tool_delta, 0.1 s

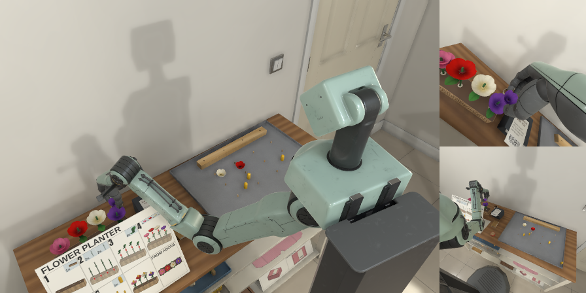R -392 1001 817, 1 100 0, -71 1 70, 36, tips 19 27 149, 31 82 150, 8 83 150, -14 49 78. Base. Camera 1215, -1 67 74, 100 1 0

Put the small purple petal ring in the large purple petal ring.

R507501498499501500498t500501500i500499499m500500499r500500500 B500500500
